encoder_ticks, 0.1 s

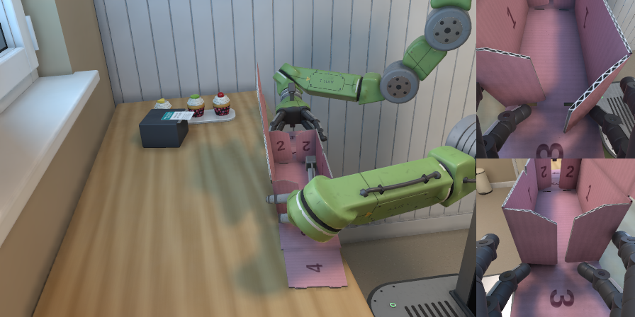R joints 30 -4 25 74 126 -145 55, 450 -159 846, 13 91 -38, 99 -15 -2, 118, tips 19 -67 149, 18 67 150, -18 32 148, -18 -37 150. L joints 15 7 33 53 113 -146 47, 489 110 831, -15 -82 -56, -99 17 1, 126, tips 19 74 147, 18 -77 145, -18 -35 148, -18 46 148. Torso joints 681. Base. Camera 685 813 1326, -8 -88 -46, -99 12 -6
2384,1999,2329,2893,3477,395,2676,118,19,-67,149,18,67,150,-18,32,148,-18,-37,150,2216,2125,2418,2656,3336,381,2586,126,19,74,147,18,-77,145,-18,-35,148,-18,46,148,681,0,0,2048

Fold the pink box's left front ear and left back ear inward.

2384,2019,2300,2868,3449,425,2628,117,19,-67,149,18,67,150,-18,32,148,-18,-38,150,2215,2121,2408,2665,3324,396,2570,126,19,74,147,18,-74,146,-18,-33,148,-18,33,149,680,0,0,2048
